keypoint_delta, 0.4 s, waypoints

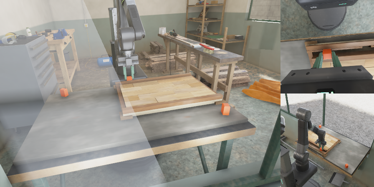R -80 351 950, 0 100 0, 98 0 21, 29. Base. Camera 1226, -2 43 90, 100 5 0

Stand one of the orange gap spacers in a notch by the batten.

R500504500483500497516500504 B500500500
